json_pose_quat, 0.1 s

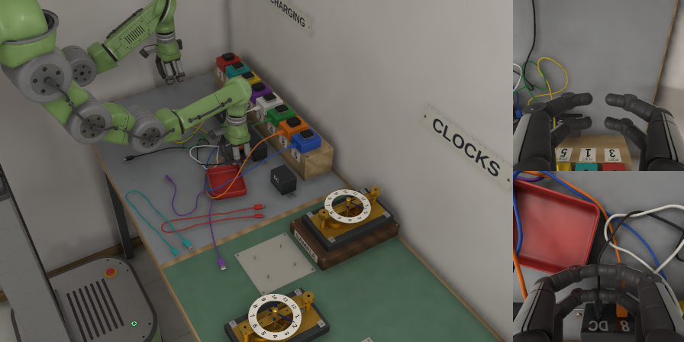R 566 -114 819, -8 0 -100, -4 100 1, 0, tips 18 -6 131, 18 6 131, -18 7 129, -18 -7 129. L 514 225 939, 0 0 -100, 0 100 0, 15, tips 18 16 131, 18 -16 131, -18 -16 130, -18 16 130. Base. Camera -6 -1281 1966, 36 64 -68, 87 -49 -1
{"right": {"position": [0.566, -0.114, 0.819], "rotation": [0.040, 0.020, -0.999, -0.002], "gripper": 0.000, "thumb": [0.018, -0.006, 0.131], "index": [0.018, 0.006, 0.131], "middle": [-0.018, 0.007, 0.129], "ring": [-0.018, -0.007, 0.129]}, "left": {"position": [0.514, 0.225, 0.939], "rotation": [0.002, -0.001, -1.000, -0.001], "gripper": 0.015, "thumb": [0.018, 0.016, 0.131], "index": [0.018, -0.016, 0.131], "middle": [-0.018, -0.016, 0.130], "ring": [-0.018, 0.016, 0.130]}, "base": [0.000, 0.000, 0.000]}

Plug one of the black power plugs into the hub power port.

{"right": {"position": [0.570, -0.114, 0.820], "thumb": [0.018, 0.018, 0.109], "index": [0.018, -0.028, 0.096], "middle": [-0.018, -0.025, 0.099], "ring": [-0.018, 0.025, 0.099]}, "left": {"thumb": [0.018, 0.015, 0.131], "index": [0.018, -0.015, 0.130], "middle": [-0.018, -0.017, 0.130], "ring": [-0.018, 0.017, 0.131]}}
